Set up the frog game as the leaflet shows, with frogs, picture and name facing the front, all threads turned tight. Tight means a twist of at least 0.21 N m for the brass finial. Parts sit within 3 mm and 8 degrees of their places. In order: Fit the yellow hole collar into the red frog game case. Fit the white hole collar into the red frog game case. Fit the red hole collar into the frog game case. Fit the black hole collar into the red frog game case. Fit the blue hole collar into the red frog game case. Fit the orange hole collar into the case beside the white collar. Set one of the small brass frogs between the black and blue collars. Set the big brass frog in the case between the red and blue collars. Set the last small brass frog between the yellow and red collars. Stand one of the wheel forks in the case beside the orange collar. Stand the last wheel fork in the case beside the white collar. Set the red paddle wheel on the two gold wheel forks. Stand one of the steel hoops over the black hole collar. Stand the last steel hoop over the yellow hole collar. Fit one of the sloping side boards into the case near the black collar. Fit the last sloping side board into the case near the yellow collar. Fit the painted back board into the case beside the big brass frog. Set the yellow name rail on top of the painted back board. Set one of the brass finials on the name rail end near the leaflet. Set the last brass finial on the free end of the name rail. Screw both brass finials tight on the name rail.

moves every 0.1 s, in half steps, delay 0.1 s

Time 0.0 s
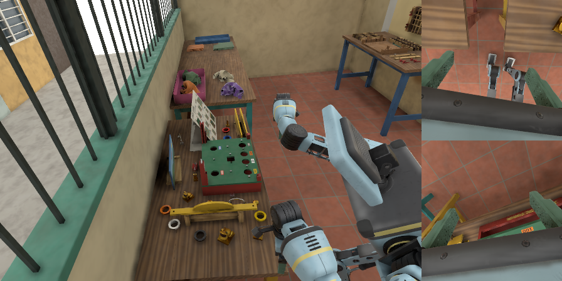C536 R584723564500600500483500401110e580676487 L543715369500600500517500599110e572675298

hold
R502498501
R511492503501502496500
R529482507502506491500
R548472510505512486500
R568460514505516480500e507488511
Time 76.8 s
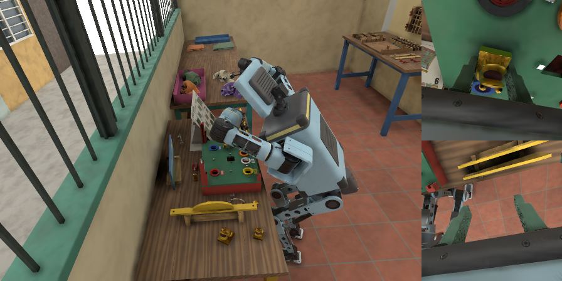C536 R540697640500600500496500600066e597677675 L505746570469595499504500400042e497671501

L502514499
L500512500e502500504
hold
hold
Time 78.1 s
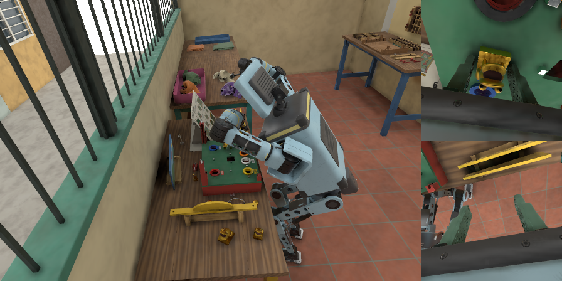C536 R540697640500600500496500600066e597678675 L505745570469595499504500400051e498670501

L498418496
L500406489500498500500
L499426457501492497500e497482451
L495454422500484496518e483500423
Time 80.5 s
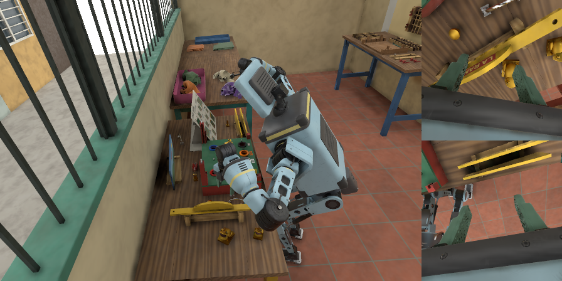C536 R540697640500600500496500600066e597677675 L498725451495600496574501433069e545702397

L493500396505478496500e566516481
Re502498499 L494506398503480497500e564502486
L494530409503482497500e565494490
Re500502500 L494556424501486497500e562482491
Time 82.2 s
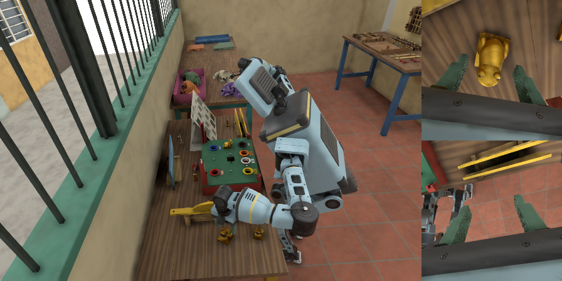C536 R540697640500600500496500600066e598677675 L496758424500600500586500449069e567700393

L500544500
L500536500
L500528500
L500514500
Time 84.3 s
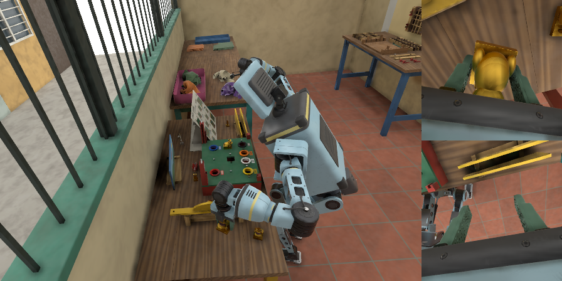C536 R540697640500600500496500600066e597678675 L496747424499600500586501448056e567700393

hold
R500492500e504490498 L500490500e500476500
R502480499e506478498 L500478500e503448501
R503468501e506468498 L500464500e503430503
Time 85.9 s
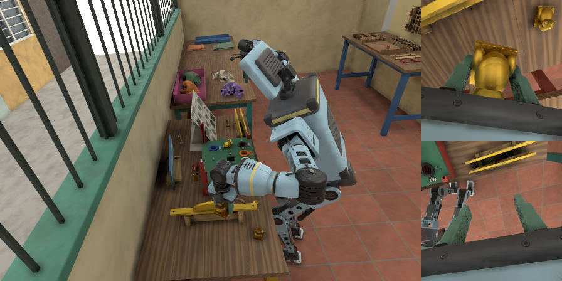C536 R540667640500600500497500600066e599649673 L496717423499600501586501448056e568656395

R501458502e503458497 L501454502e500442500
R501462502e503460497 L503456501e498440501
R500468500e506460498 L502464499e496442502
R498480501499500498500e506468498 L500476500e494450500
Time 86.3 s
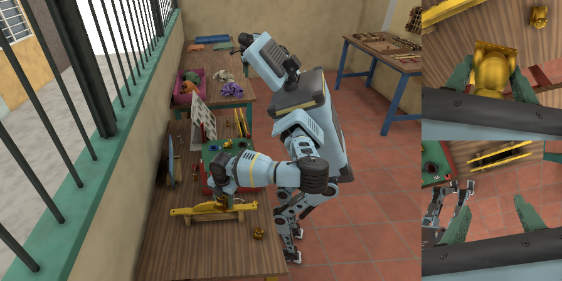C536 R540659640500600500496500600066e599642672 L496709424499600501586501448056e568647395

R496496502 L500492500497500499500e493466503
Le493484505
R501504502
hold
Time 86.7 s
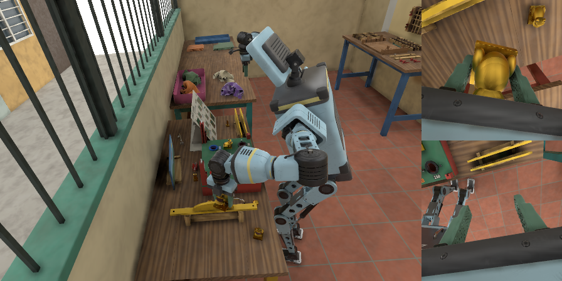C536 R539658640501600500496500600066e600638672 L496709424500600500586500448056e566639395

hold
L500494500500520500500
R500498500 L500496500500546500500
L500496500500572500500
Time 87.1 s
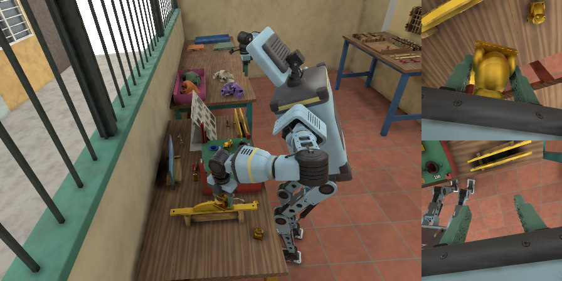C536 R540658640501600500496500600066e600638672 L496708424500600500579500439056e567639395

L501496502500592500500
L501496502500600500500
L502496499500600500500
L502496499500602500500e501514497
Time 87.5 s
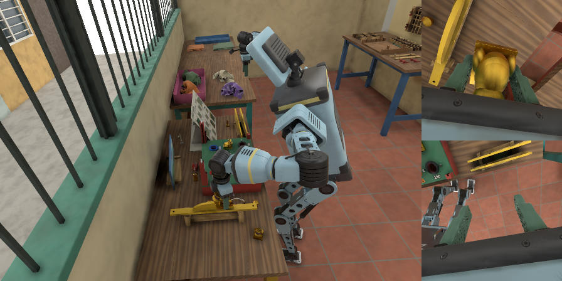C536 R540658640501600500496500600066e600638672 L496708424499600500523500403056e567640395

L500496500500602500500
L501496502500602500500
L500496500500602500500
L500496500500602500500
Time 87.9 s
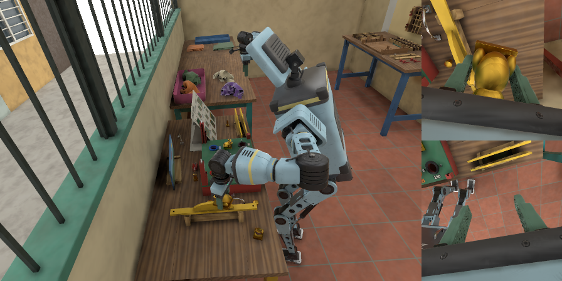C536 R540658640500600500496500600066e600638672 L496708424499600500449500414056e567643394

L500496500500598500500
L500496500500580500500
L500496506500560500500
L497496529500540500500
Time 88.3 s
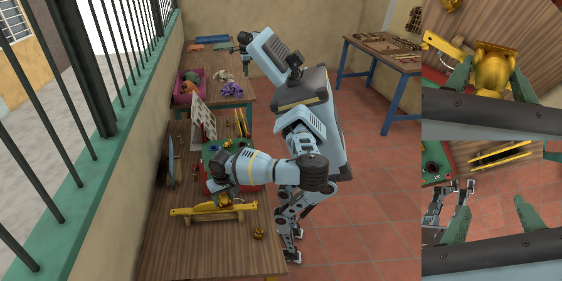C536 R540658640500600500496500600066e600638672 L496708424500600500407500463056e567643394

L494496557500530500500e469530498
L490496585500530500500
L488496601500534500500
L489498607500536500500
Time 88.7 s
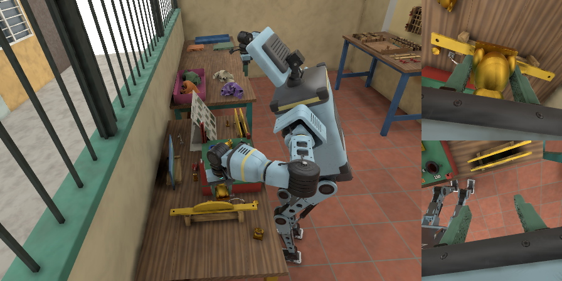C536 R540658640500600500496500600066e600638672 L494708441500600500400500492056e556653394

L489498607500536500500
L489498607500536500500
L487496608500536500500e400590555
L487496608502538499500e404574566
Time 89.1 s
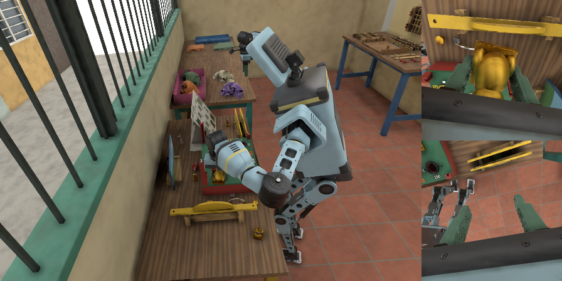C536 R539658640501600500496500600066e600638672 L492708464500600500402500519056e536672403

L487496608502538499500e409546573
L489498609500536500500e416518574
L489496609501536502500e424496573
L489496607503538501500e432480574
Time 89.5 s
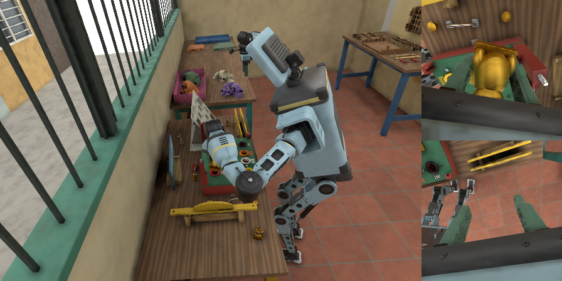C536 R539658640500600500496500600066e600638672 L489708487499600500411500546056e517678419

L488498605502538499500e437472577
L489496607500536500500e440462579
L489496607500536500500e447458581
L487496608502536499500e455472589
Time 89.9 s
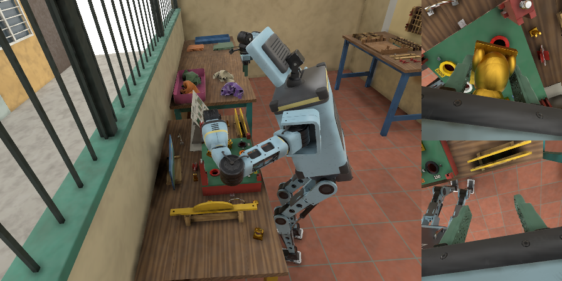C536 R539658640501600500496500600066e600638672 L487708508500600500425500567056e507673433

L486496606503536501500e462490594
L489502602503538501500e470500593
L489510593500538500500e476504588
L492526575500536500500e486510569
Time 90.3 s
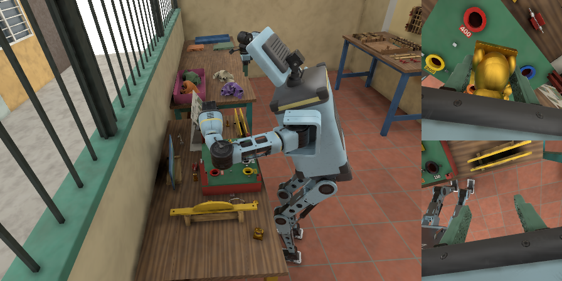C536 R539658640500600500496500600066e600638672 L484709533500600500450500587056e497669458

L495552554502536499500e495524545
L497574529503536501500e502536521
L498592512503536501500e506544504
L500598500502534499500e507546497
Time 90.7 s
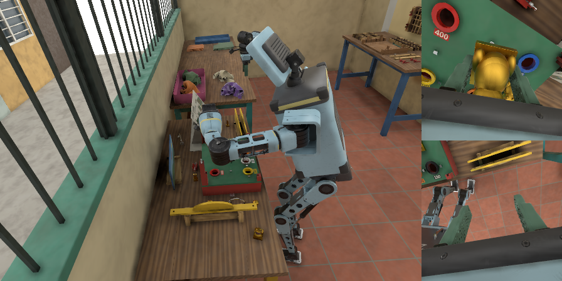C536 R540658640500600500496500600066e600638672 L483722541499600500472500596056e496674465

L501590497500532500500
L501570497500526500500
L502548499500518500500
L500520500
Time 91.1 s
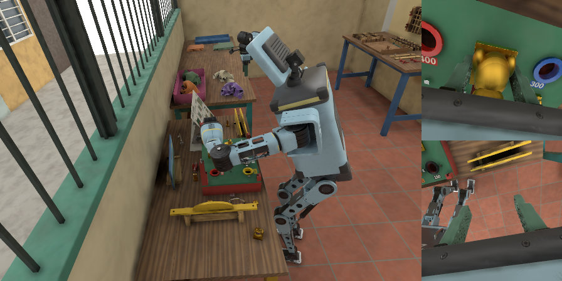C536 R539658640500600500496500600066e600638672 L483740541500600500494500600056e498683464

L500504500
hold
hold
L503508501
L501518502
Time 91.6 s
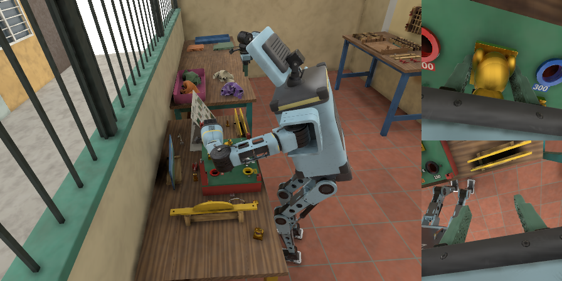C536 R540658640500600500496500600066e600638672 L483742541500600500496500600056e498684465

L500518500500502500500
L498512501
L500510500
L502510499
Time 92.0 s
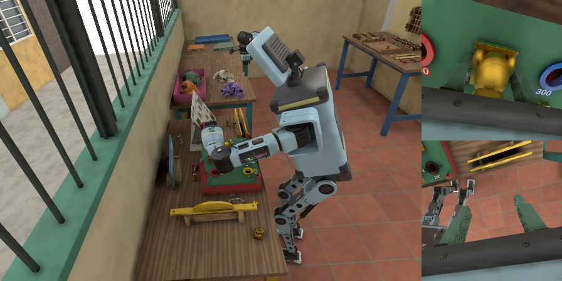C536 R540658640500600500496500600066e600638672 L483746541500600500497500600056e499686465

L502514499
L500512500
hold
L500506500
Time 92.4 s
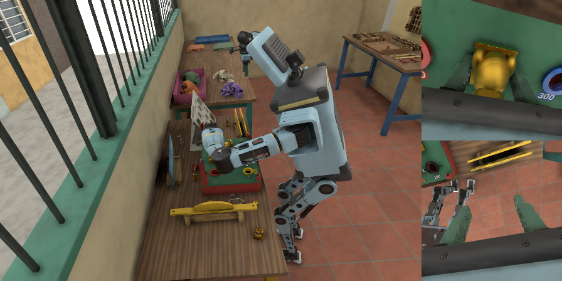C536 R540658640500600500496500600066e600638672 L483748541500600500497500600056e499687465

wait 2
L500502500
L500502500500500500510
L500500500500500500508
hold
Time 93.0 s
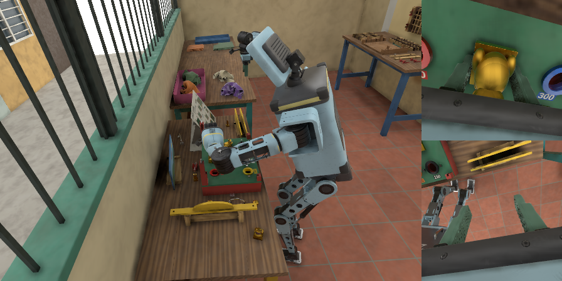C536 R540658640501600500496500600066e600638672 L483748541500600500497500600061e499687465

hold
L500496500
L500472500
L500442500
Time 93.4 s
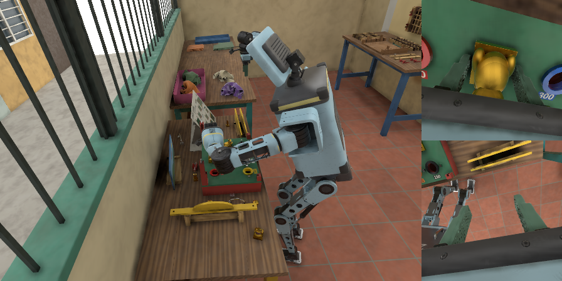C536 R540658640500600500496500600066e600638672 L483746541500600500497500600064e499686465

L500414500
L500400500
L498392501
L500394500
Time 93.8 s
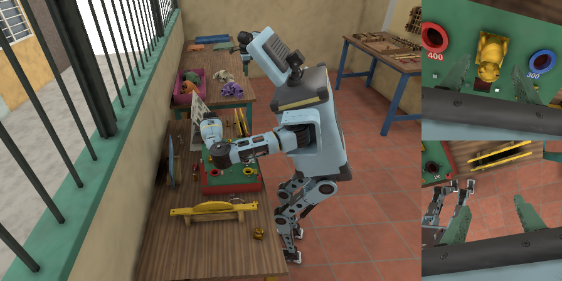C536 R540658640500600500496500600066e600638672 L483725541499600501497499600064e497676464

L500398500
L500406500
L500426500e496448506
L500450500e498450501
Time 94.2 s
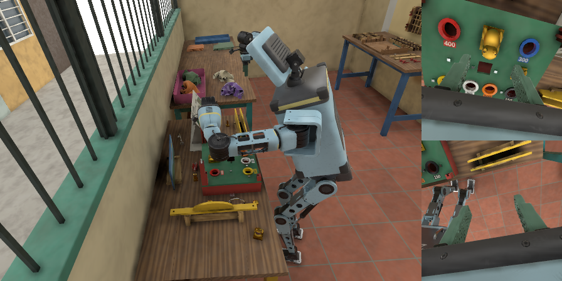C536 R540658640500600500496500600066e600638672 L483705541499600500497500600064e495665466

L500476500e500470500
L500492500
hold
hold
B500500503
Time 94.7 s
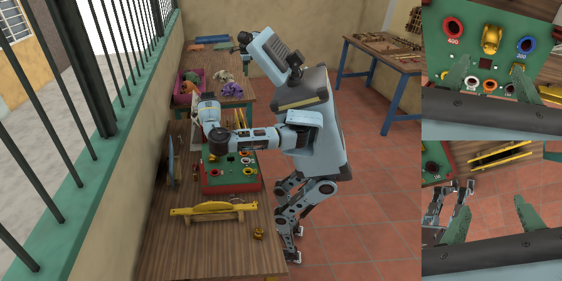C536 R540658640500600500496500600066e600638672 L483702541499600500497500600064e495662465

B501499511
B503497523
L498500501 B504494536
B505493548
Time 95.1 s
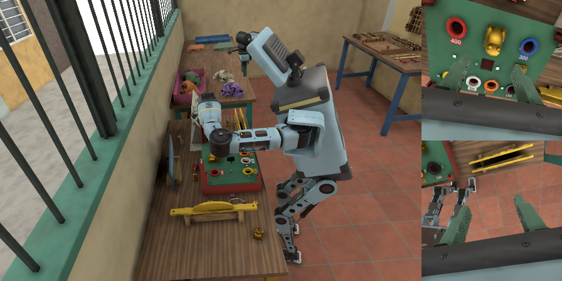C536 R536658638500600500493500600066e595638672 L483702537499600500493500600064e497662462

B506492557
B507491564
B508490570
B509489574
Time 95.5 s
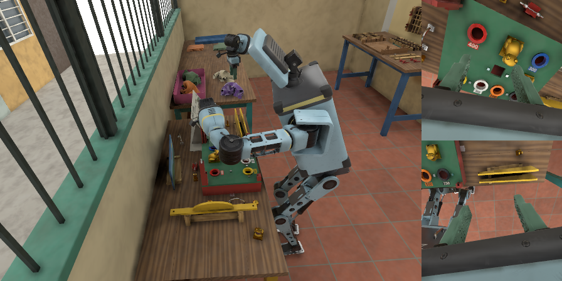C536 R514658626500600500474500597066e561638670 L481702517499600500474500597064e513662445

B509489576
B509489576
B508490573
B508491568
